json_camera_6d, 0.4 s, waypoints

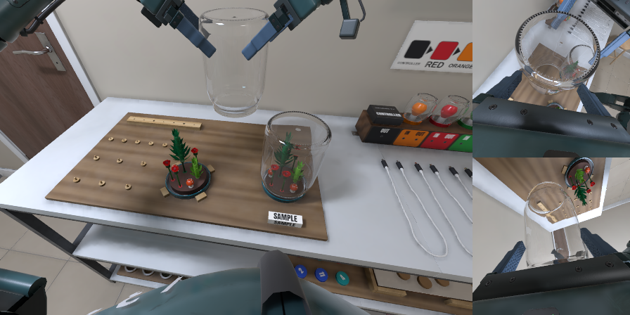R 51 -230 405, -61 29 74, -45 64 -63, 110. L -62 -242 416, 68 43 60, 17 70 -69, 110. Base. Head 10 45. Camera 1295, 0 -71 -70
{"right": {"position": [0.051, -0.230, 0.405], "rotation": [0.654, 0.711, 0.258, -0.447, 0.639, -0.626], "gripper": 0.110}, "left": {"position": [-0.062, -0.242, 0.416], "rotation": [0.716, -0.571, -0.401, 0.172, 0.702, -0.691], "gripper": 0.110}, "base": [0.000, 0.000, 0.000], "head": [0.168, 0.778]}

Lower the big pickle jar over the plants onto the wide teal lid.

{"right": {"position": [-0.041, -0.200, 0.350], "rotation": [0.633, 0.723, 0.277, -0.445, 0.633, -0.633], "gripper": 0.110}, "left": {"position": [-0.127, -0.207, 0.361], "rotation": [0.704, -0.574, -0.420, 0.159, 0.703, -0.693], "gripper": 0.110}, "base": [0.000, 0.000, 0.000], "head": [0.168, 0.778]}
